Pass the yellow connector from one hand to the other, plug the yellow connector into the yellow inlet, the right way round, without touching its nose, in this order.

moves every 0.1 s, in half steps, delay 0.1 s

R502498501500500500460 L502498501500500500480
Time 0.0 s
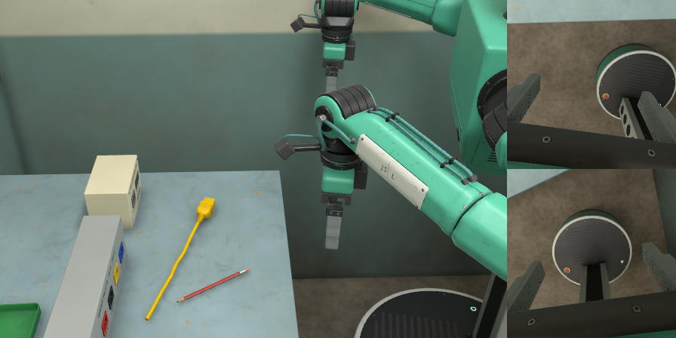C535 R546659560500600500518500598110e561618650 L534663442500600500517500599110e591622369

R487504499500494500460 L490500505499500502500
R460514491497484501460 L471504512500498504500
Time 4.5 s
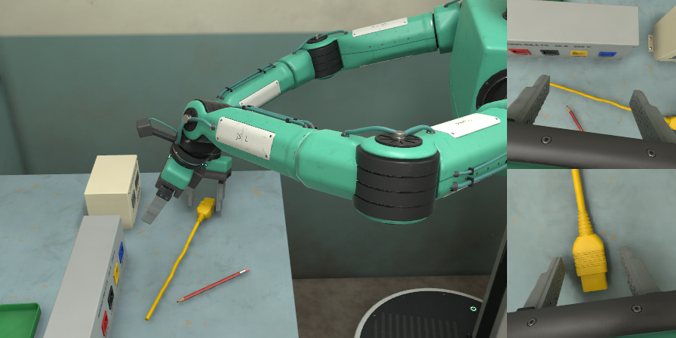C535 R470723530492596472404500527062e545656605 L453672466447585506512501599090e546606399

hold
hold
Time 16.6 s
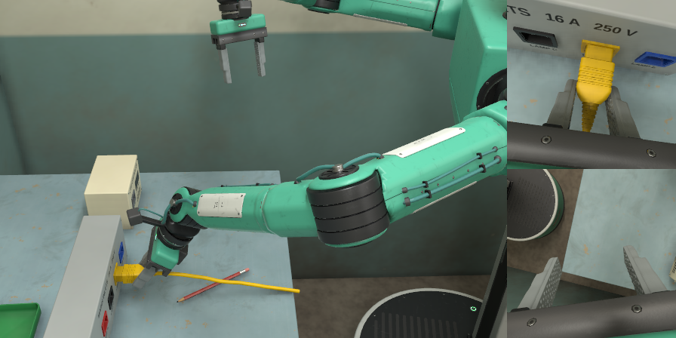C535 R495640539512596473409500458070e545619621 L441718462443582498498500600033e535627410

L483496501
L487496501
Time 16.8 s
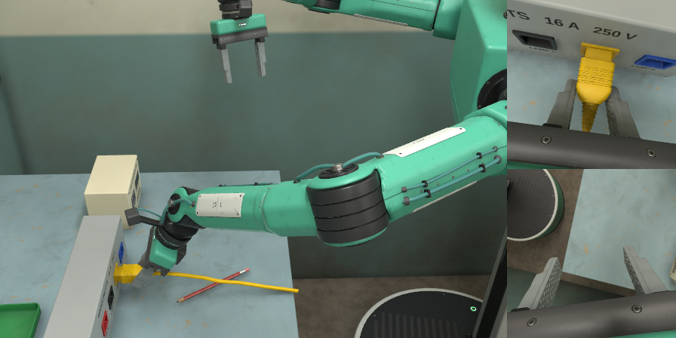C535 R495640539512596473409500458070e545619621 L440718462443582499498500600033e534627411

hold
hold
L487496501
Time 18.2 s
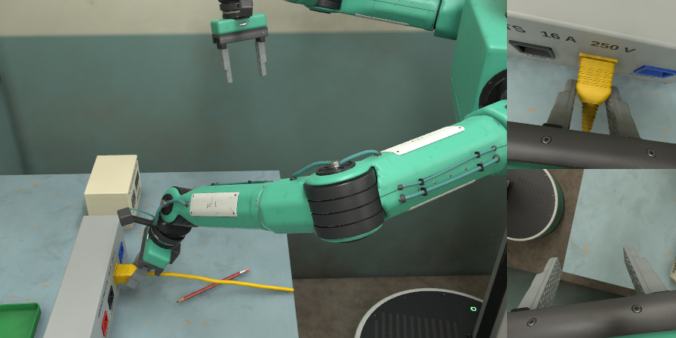C535 R496640539512596473409500458070e545619621 L438718462445583498497500600033e533628413

L493494500
L499494502
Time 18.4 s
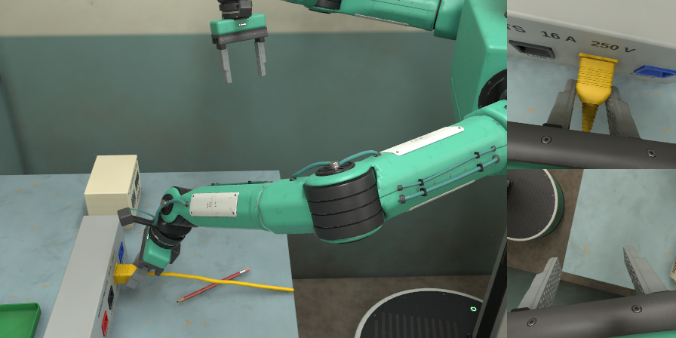C535 R495641539512596473409500458070e545619621 L438718462444583498497500600033e533628413

L503494502
L506494502
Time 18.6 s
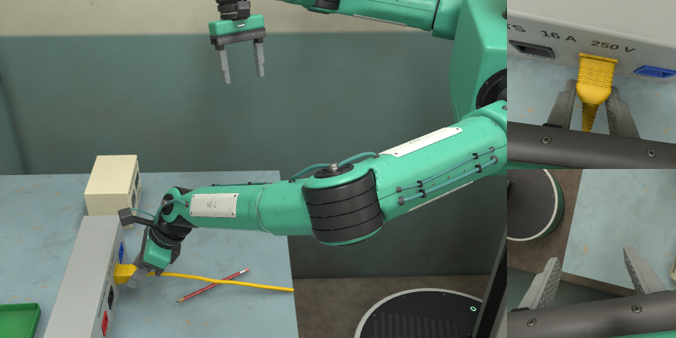C535 R495641539512596473409500458070e545619621 L438718462444583498497500600033e533628412

L508494503
hold
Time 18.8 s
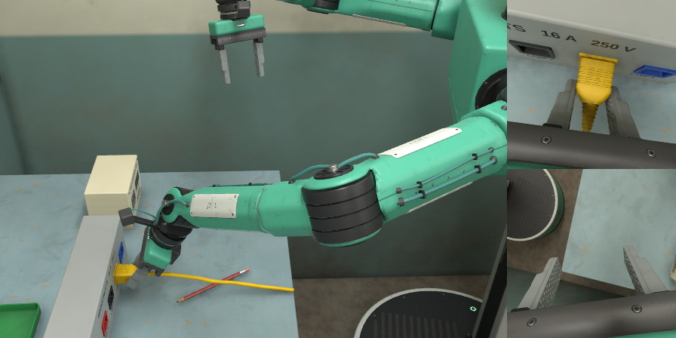C535 R495641539512596473409500458070e545619621 L438718462443582498497500600033e533628412

hold
L506494502499502502512
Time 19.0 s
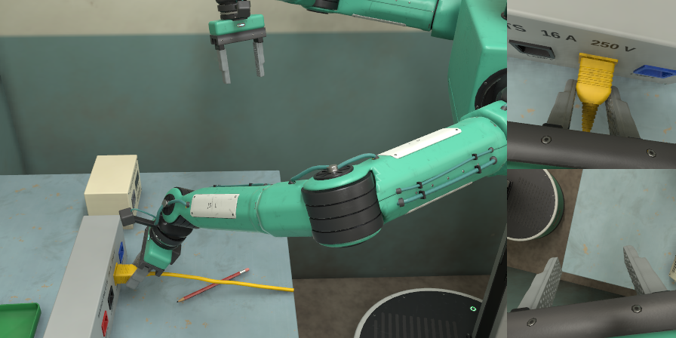C535 R495641539512596473409500458070e545619621 L438718462443582498497500600033e534628412

L503494502500502500521
hold
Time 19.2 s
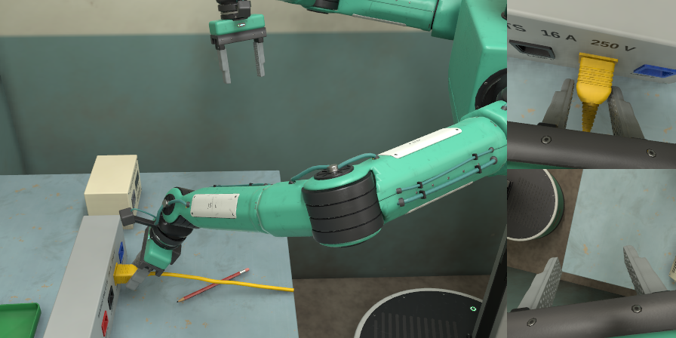C535 R495641539512596473409500458070e545619621 L438718462443582498498501600050e534628412

L504494500
L516482501
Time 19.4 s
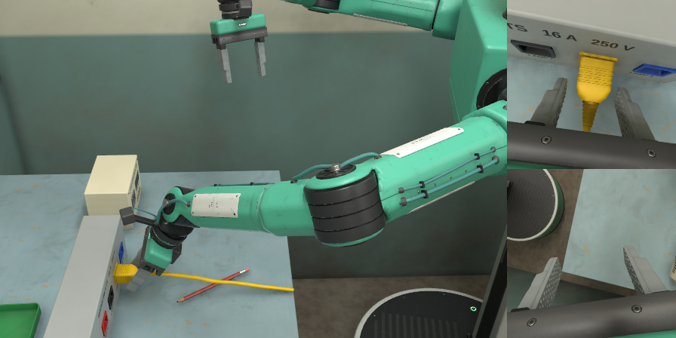C535 R495640539512596473409500458070e545619621 L438717462443582499498500600054e534627412

L532462502e515476481
L551450502e521472471
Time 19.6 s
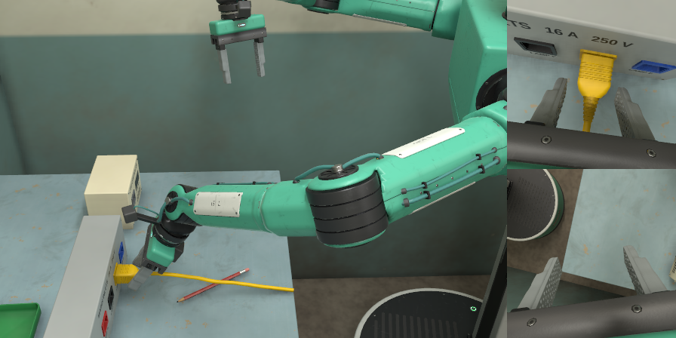C535 R495641539512596473409500458070e545619621 L440715462443582499498500600054e535627410

L564448503499500502500e527474465
L568456501
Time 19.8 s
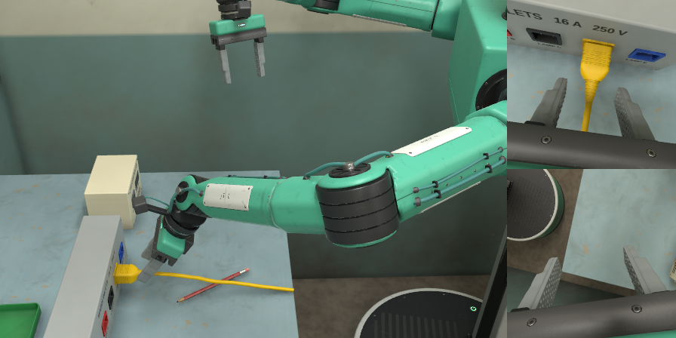C535 R495640539512596473409500458070e545619621 L447709462443582499498500600054e537623406

L565468502
L554478501
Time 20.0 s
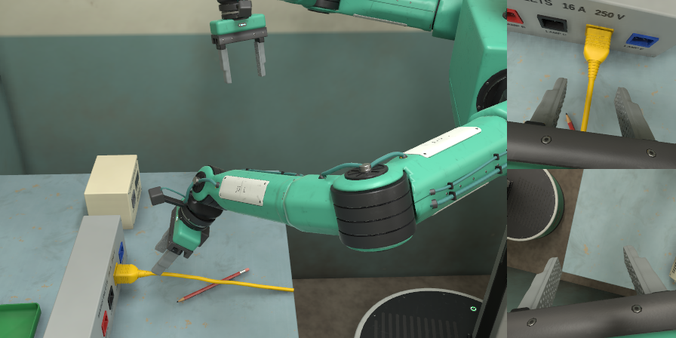C535 R495641539512596473409500458070e545619621 L454705462442582499498500600054e541621402

L541484503
L522488502
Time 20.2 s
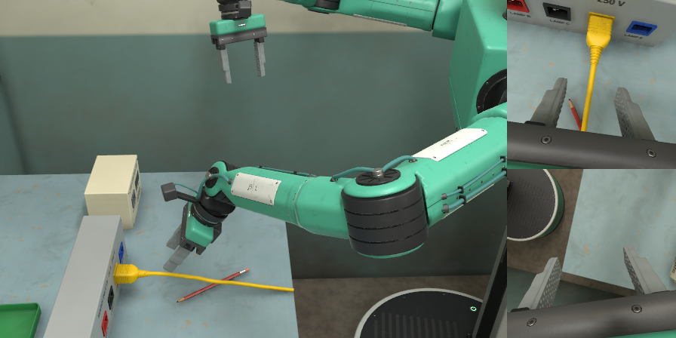C535 R495641539512596473409500458070e545619621 L459703462443582499498500600054e545620398

L508494503
hold
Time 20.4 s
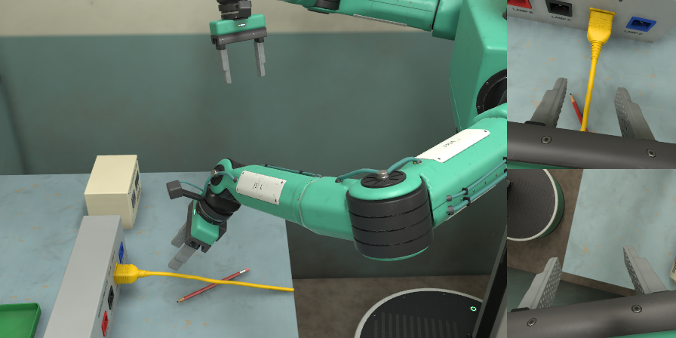C535 R495641539512596473409500458070e545619621 L461702462443582499498500600054e546620397

hold
hold
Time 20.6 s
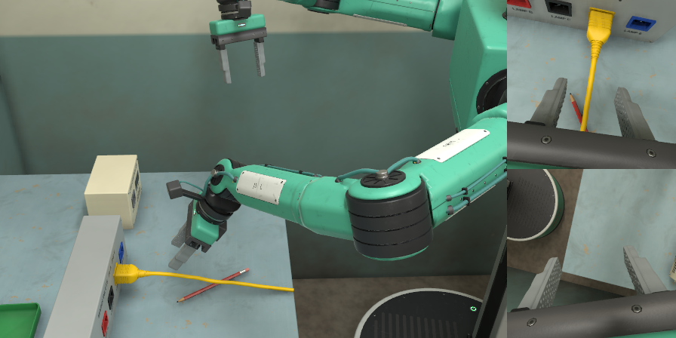C535 R495641539512596473409500458070e545619621 L461702463443582499498500600054e546620397

hold
hold
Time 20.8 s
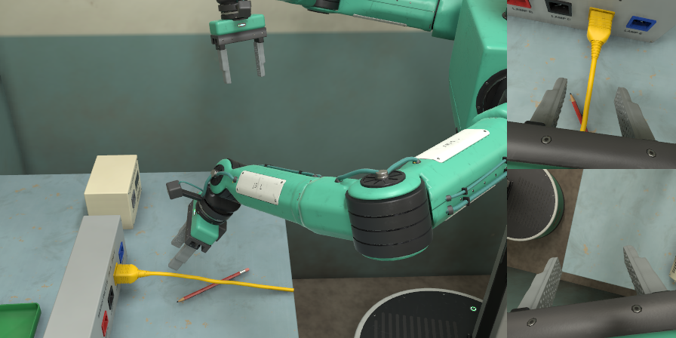C535 R495641539512596473409500458070e545619621 L461702463443582499498500600054e546620397

hold
hold
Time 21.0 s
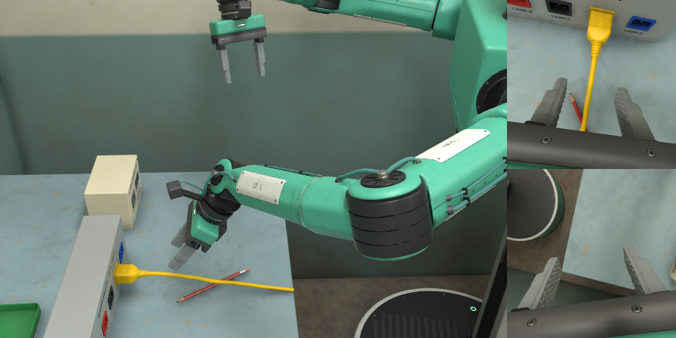C535 R495641539512596473409500458070e545619621 L461702463443582499498500600054e546620397

hold
hold
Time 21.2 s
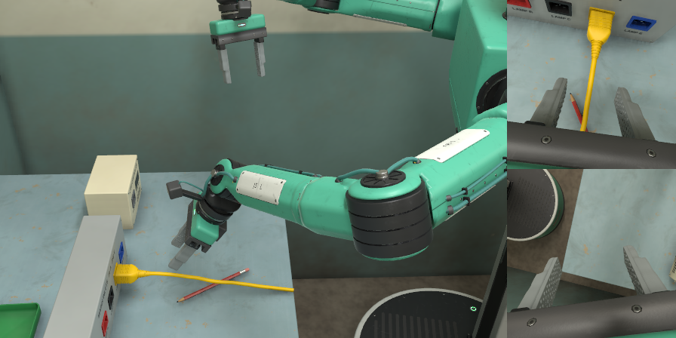C535 R495641539512596473409500458070e545619621 L461702463443582499498500600054e546620397

done
